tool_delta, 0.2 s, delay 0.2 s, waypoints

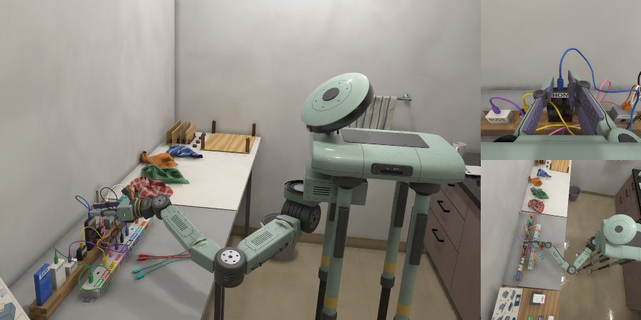R -483 730 1566, -98 17 13, 13 0 99, 25. Base. Camera 1734, 1 31 95, 100 -4 0

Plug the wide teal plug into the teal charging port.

R508517418508479498496 B500500500
